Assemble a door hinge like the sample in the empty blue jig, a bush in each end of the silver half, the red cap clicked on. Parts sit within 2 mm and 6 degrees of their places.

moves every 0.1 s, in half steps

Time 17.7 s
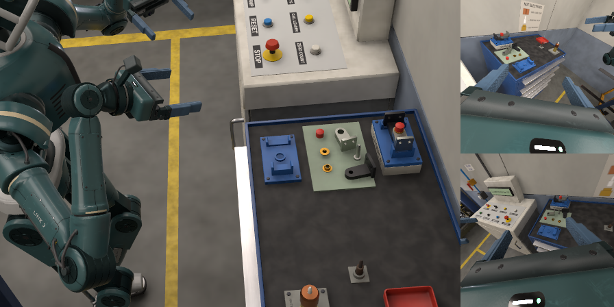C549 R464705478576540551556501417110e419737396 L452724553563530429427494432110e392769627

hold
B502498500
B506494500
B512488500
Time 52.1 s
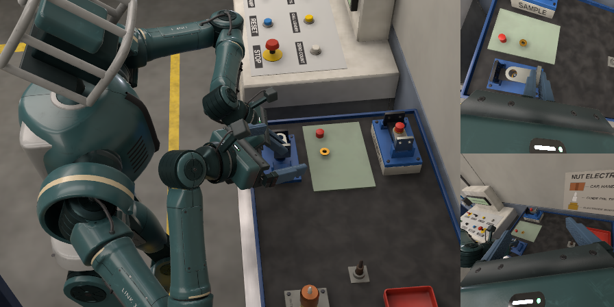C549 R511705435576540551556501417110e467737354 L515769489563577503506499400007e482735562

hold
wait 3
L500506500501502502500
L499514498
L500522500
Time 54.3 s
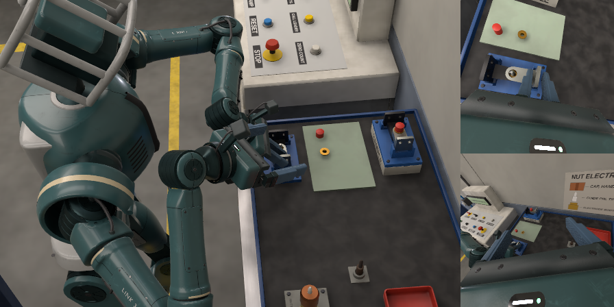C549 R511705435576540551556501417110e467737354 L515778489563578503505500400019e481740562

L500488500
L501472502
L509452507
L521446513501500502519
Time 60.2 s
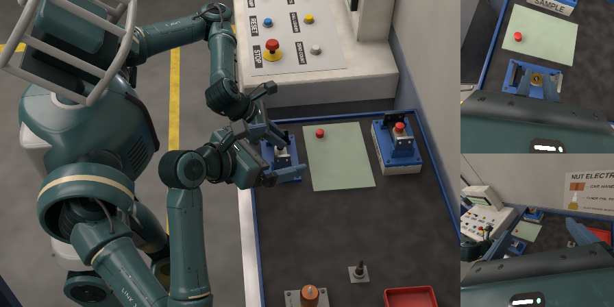C549 R511705435576540551556501417110e467737354 L515775501562578504507499400023e475738574

L500522500
L500516500
hold
hold
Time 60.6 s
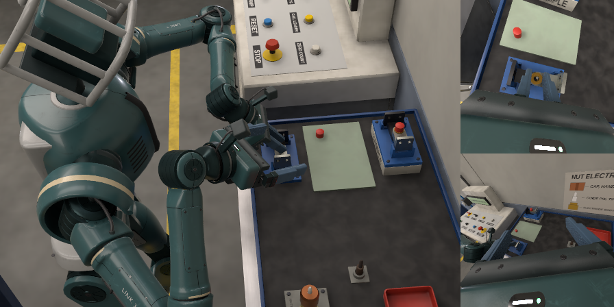C549 R511705435576540551556501417110e467737354 L515779501562579504507499400023e474740574

L500500500
hold
L500500500500500500513
hold
hold
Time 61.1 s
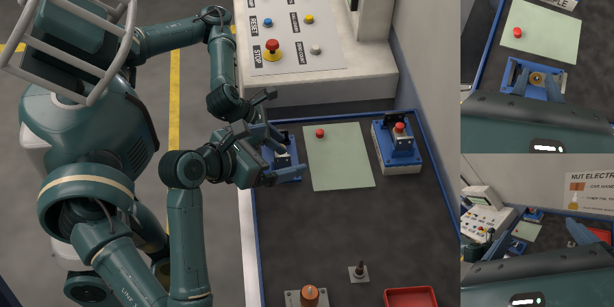C549 R511705435576540551556501417110e467737354 L515779501562579504507499400036e474740574

hold
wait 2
L500490500
L503480503
L514476512500502500500
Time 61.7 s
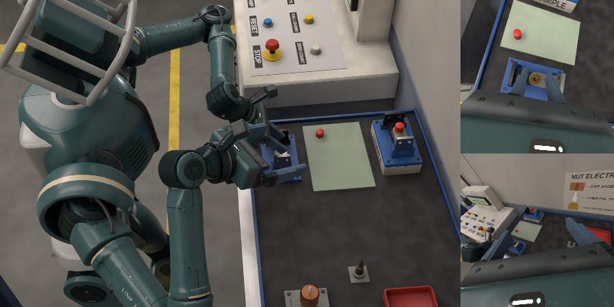C549 R511705435576540551556501417110e467737354 L515777501562578504507499400036e474739574

L525482522500506500500
L538494532500514500500e474478540
L546504541500520500500
L552508545500526500500
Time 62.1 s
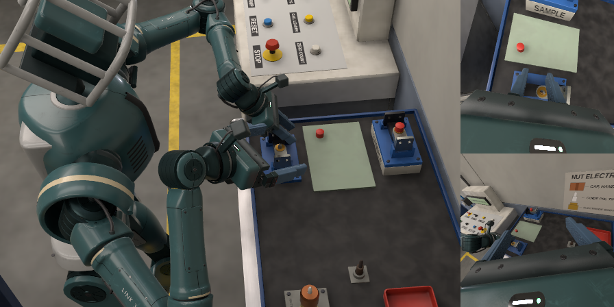C549 R511705435576540551556501417110e467737354 L523775507562579499498499400036e469735581

L549508542500530500500
L549508542499528498500
L549510542499524498500
L541516535500516500500
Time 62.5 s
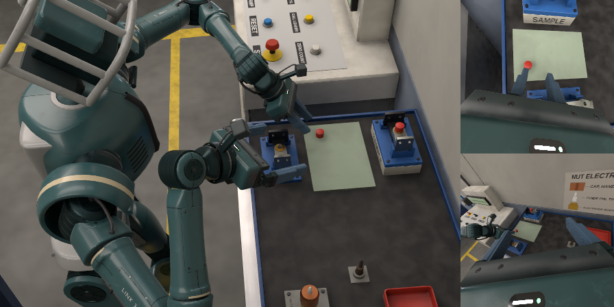C549 R511705435576540551556501417110e467737354 L533777516561578486479499402036e461734589

L531522526500510500500
L515520515
L505514507
L501506502
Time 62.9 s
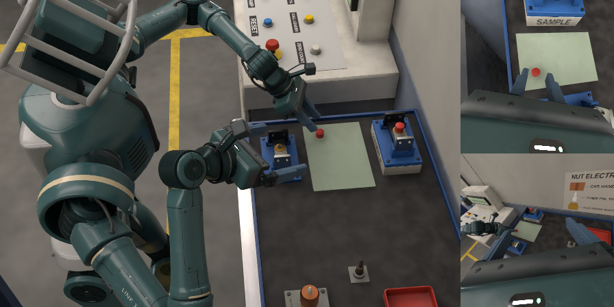C549 R511705435576540551556501417110e467737354 L538781520560578484474499403036e460735590

hold
hold
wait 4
L507506497
L515514496
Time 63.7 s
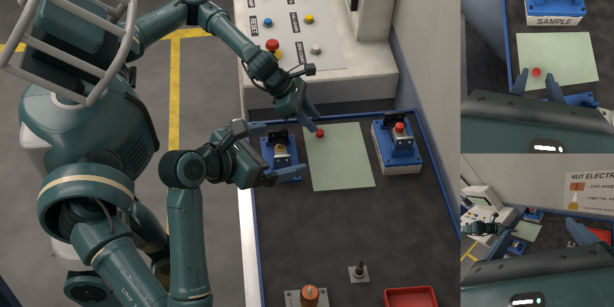C549 R511705435576540551556501417110e467737354 L538781520560578484474499403036e460735589

L520526496
L520534496
L511532495
L504520498
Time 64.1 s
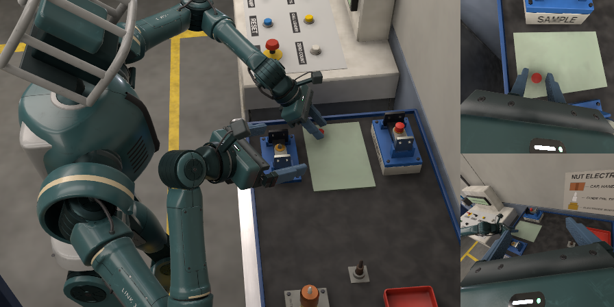C549 R511705435576540551556501417110e467737354 L542788519560578484474499403036e462738587

L500510500
L500504500
hold
L500500500500500500475
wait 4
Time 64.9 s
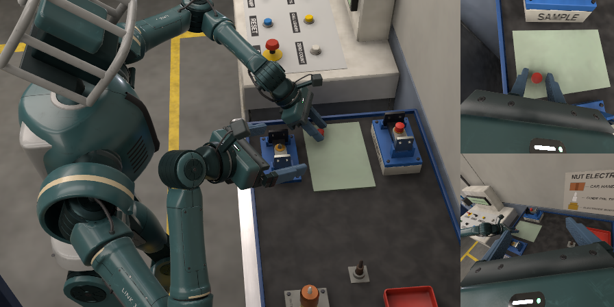C549 R511705435576540551556501417110e467737354 L542789519560578484474499403036e462739587

hold
hold
hold
hold
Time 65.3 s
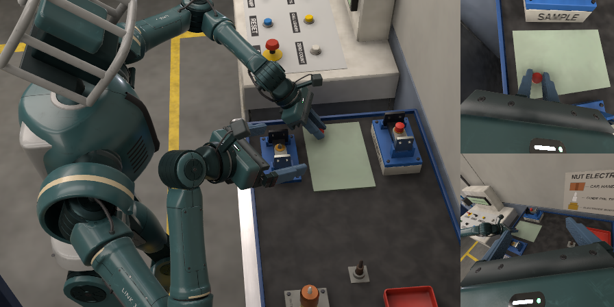C549 R511705435576540551556501417110e467737354 L542789519560578484474499403020e462739587

hold
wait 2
L499486498
L494472496e502480504
L478462485500498500500
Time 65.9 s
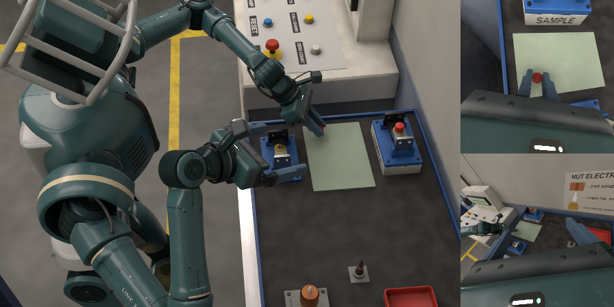C549 R511705435576540551556501417110e467737354 L541785519560578484475499403020e462737587

L460458472500494500500
L438456457500490500500
L425456447501488502500
L422458446501488502500
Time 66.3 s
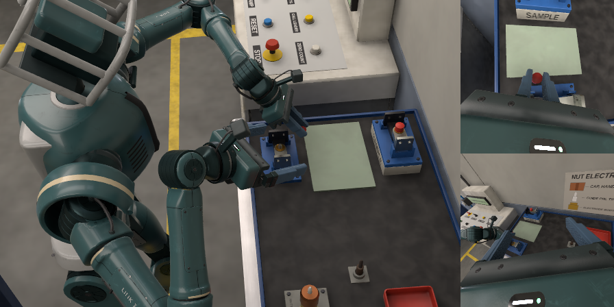C549 R511705435576540551556501417110e466737354 L527776509561578488482499402020e464735586

L425460447500488500500
L441474458500492500500
L458490468500496500500
L477504482
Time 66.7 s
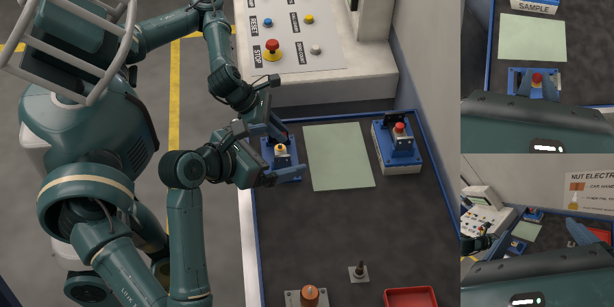C549 R511705435576540551556501417110e466737354 L516771501562578491487499401020e470735581

L488512492e505502491
L497510497e503496497
Le502494499
hold
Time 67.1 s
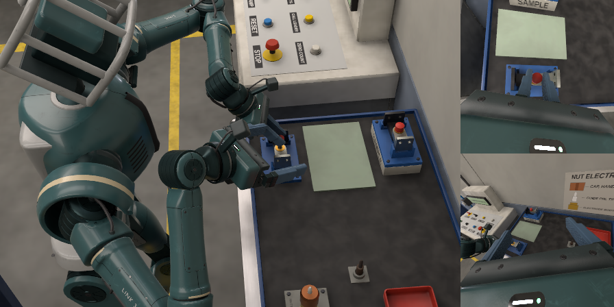C549 R511705435576540551556501417110e467737354 L515773501562578491487499401020e470735580

hold
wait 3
L500508500
L499514503
L499520503
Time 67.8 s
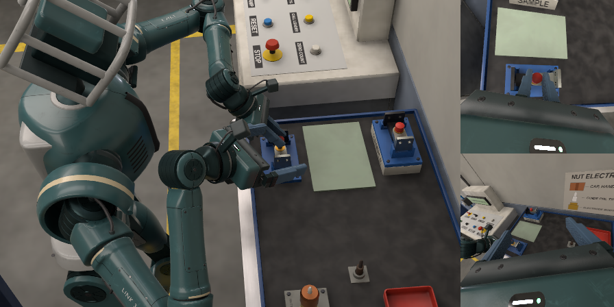C549 R511705435576540551556501417110e467737354 L515774501562578491487499401020e470735580

L500522500
L500520500
L500518500501500502500
L500516500
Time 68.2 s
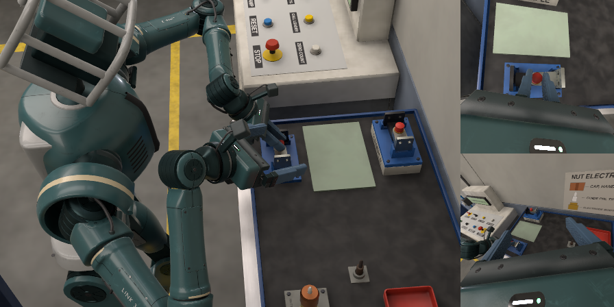C549 R511705435576540551556501417110e467737354 L515777501562578491486499401020e470737580

L500520500
hold
hold
L498512501
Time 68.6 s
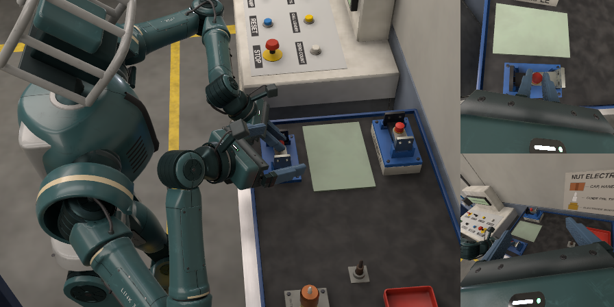C549 R511705435576539551556501417110e466737354 L515778501563578491486499401020e469738580

L498506501
L498500501
L498496501
L500494500
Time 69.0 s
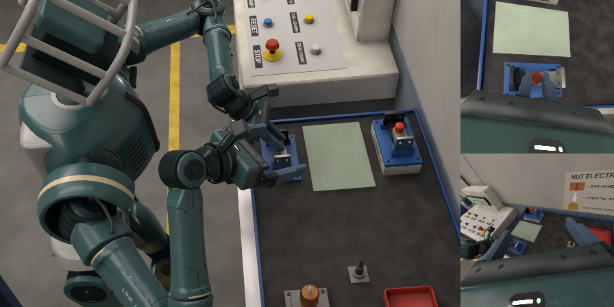C549 R511705435576540551556501417110e467737354 L515778501561579491486499401020e470737580

hold
hold
hold
hold
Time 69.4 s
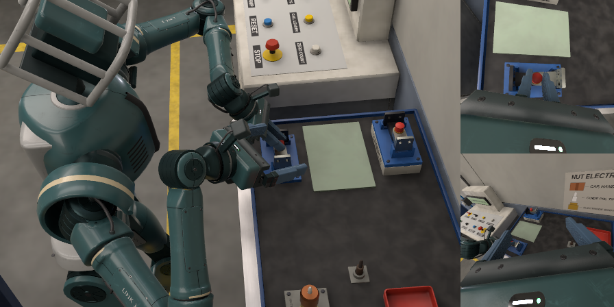C549 R511705435576540551556501417110e467737354 L515777501561579491486499401020e470737580

L500500500
L500502500499500498515
hold
hold
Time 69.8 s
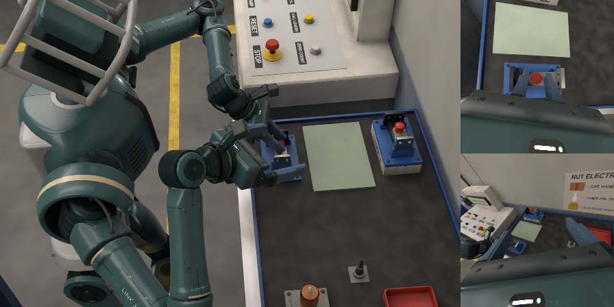C549 R511705435576540551556501417110e467737354 L515778501561578491486499401035e470737580

L498502501
L498500501
L498490501
L500478500
